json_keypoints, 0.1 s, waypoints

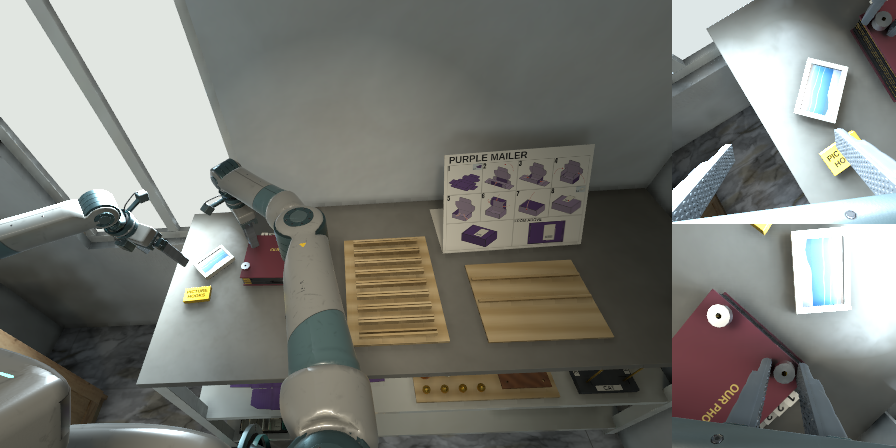R 756 32 62, 0 0 -100, 86 52 0, 33. L 671 263 112, 23 -10 -97, -39 -92 0, 128. Base. Camera 32 -274 907, 67 4 -74, -2 -100 -6
{"right": {"points": [756.0, 32.7, 182.1, 733.1, 18.4, 62.2, 778.5, 45.9, 62.0]}, "left": {"points": [644.3, 274.5, 228.5, 642.4, 194.7, 112.4, 700.5, 330.3, 112.1]}, "base": [0.0, 0.0, 0.000]}

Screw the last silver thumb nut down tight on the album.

{"right": {"points": [756.4, 32.8, 182.3, 752.0, 6.6, 62.3, 759.8, 59.1, 62.3]}, "left": {"points": [643.9, 274.2, 228.3, 642.3, 194.8, 111.8, 700.8, 330.7, 112.3]}}
